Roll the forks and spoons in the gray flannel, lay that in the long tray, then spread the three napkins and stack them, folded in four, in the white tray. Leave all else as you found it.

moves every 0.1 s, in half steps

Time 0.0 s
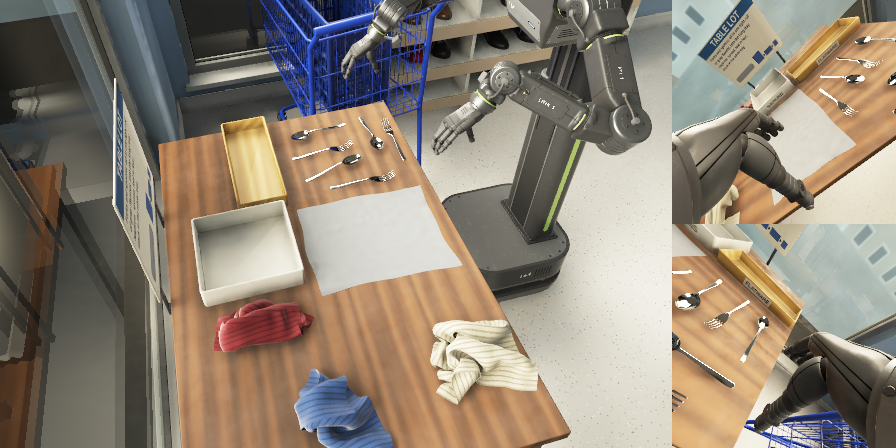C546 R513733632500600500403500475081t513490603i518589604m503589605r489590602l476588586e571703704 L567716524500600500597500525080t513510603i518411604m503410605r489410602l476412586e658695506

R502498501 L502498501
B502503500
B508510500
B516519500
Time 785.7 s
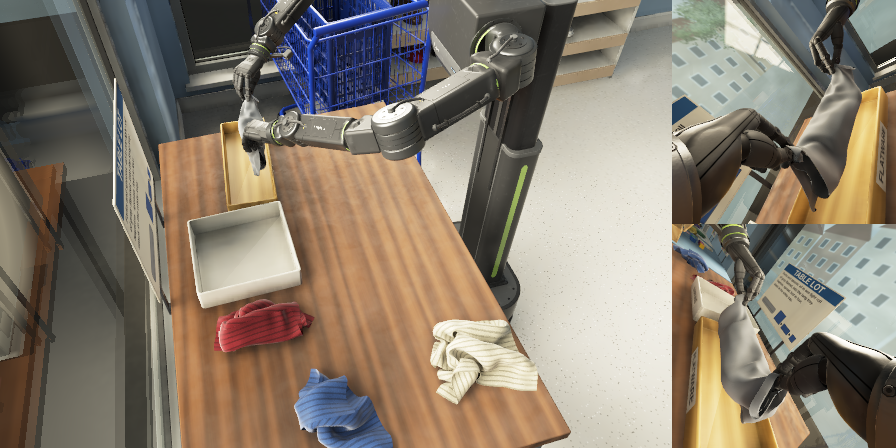C546 R429726594480591464455459420000t511535605i518544606m501542607r489539602l477540591e501658663 L440727540465591521578541452000t514461604i519452607m504468602r490462602l477460591e529668476

hold
R500496500
hold
hold
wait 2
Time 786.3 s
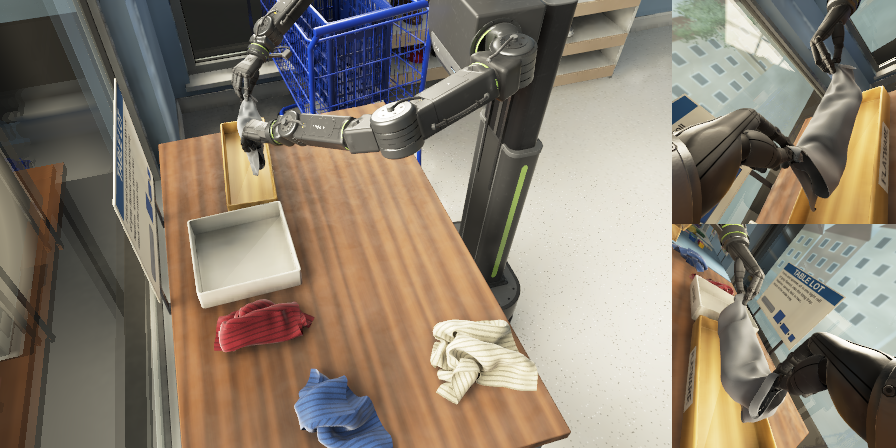C546 R428726594480591464455459420000t511535605i518544606m501542607r489539602l477540591e501659662 L439727540465591521578540452000t514461604i519452607m504468602r490462602l477460591e528668477

R504496499
hold
R505496497
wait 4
R504502499 L504502499
R504514499e499522497 L504514499e497512503
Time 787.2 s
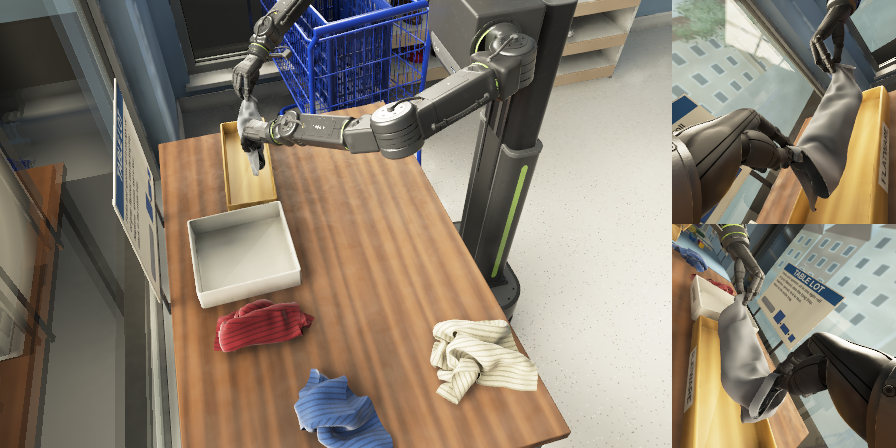C546 R429726594480591464455459420000t511535605i518544606m501542607r489539602l477540591e501658662 L439727540465591521578540452000t514461604i519452607m504468602r490462602l477460591e528668477

R504532499e499540497 L505534497e497532503
R502552501e499558497 L504552499e497550503
R502562501e497564495 L504562499e499560504
R503564499e496566494 L504564499e498564506
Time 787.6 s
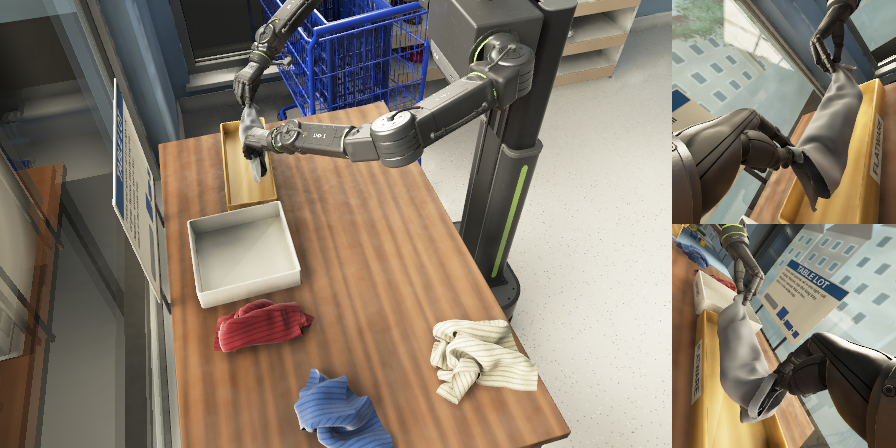C546 R429734594480591464455459420000t511535605i518544606m501542607r489539602l477540591e501666663 L440735539466592521578540452000t514461604i519452607m504468602r490462602l477460591e528675477

R504556499e497558495 L504556499e499558504
R504540499e499548497 L504540499e497544501
L503522499
R503506499
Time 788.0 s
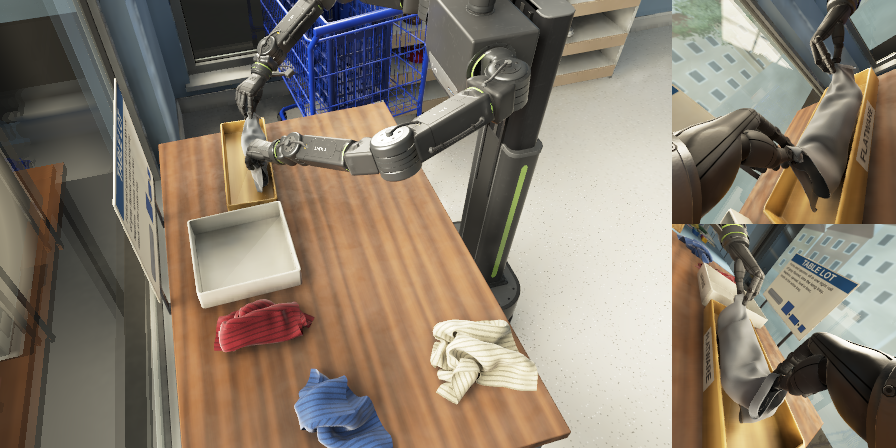C546 R429742594480591464455459420000t511535605i518544606m501542607r489539602l477540591e501675663 L440743540465591521578540452000t514461604i519452607m504468602r490462602l477460591e528684477

hold
hold
hold
R503500499 L504500499
